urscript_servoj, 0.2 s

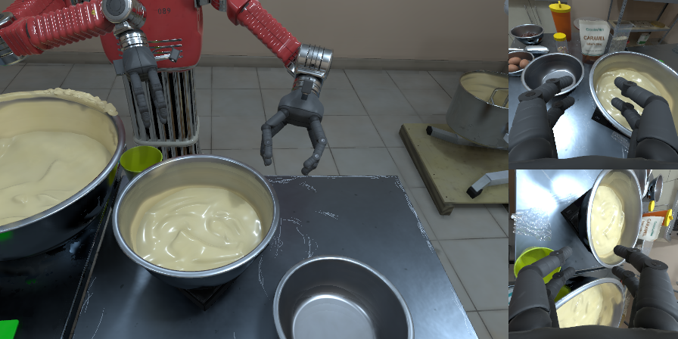R joints 90 10 -72 97 49 -85 63, 604 94 248, 62 26 -74, 72 19 67, 61, tips 18 -39 147, 18 38 147, -18 38 147, -18 -38 147. L joints 56 45 -23 85 -120 59 -90, 750 370 247, 83 -28 -48, -28 -96 8, 60, tips 18 38 147, 18 -38 147, -18 -38 147, -18 38 147. Torso joints 369. Camera 1306 254 713, -75 7 -66, 5 100 5
servoj([1.5646, 0.1802, -1.2555, 1.6854, 0.8629, -1.4866, 1.1068]) # right
rq_move(132) # right
set_thumb([0.018, -0.039, 0.147]) # right
set_index([0.018, 0.038, 0.147]) # right
set_middle([-0.018, 0.038, 0.147]) # right
set_ring([-0.018, -0.038, 0.147]) # right
servoj([0.9838, 0.7799, -0.3927, 1.4823, -2.0956, 1.0298, -1.5719]) # left
rq_move(133) # left
set_thumb([0.018, 0.038, 0.147]) # left
set_index([0.018, -0.038, 0.147]) # left
set_middle([-0.018, -0.038, 0.147]) # left
set_ring([-0.018, 0.038, 0.147]) # left
set_torso([0.369])

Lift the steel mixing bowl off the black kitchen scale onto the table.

servoj([1.5980, 0.1426, -1.3207, 1.6318, 0.8324, -1.4892, 0.9995]) # right
set_index([0.018, 0.039, 0.147]) # right
set_middle([-0.018, 0.039, 0.147]) # right
set_ring([-0.018, -0.039, 0.147]) # right
servoj([1.0632, 0.7206, -0.4450, 1.3563, -2.0956, 1.0471, -1.6395]) # left
rq_move(132) # left
set_thumb([0.018, 0.039, 0.147]) # left
set_index([0.018, -0.039, 0.147]) # left
set_middle([-0.018, -0.039, 0.147]) # left
set_ring([-0.018, 0.039, 0.147]) # left
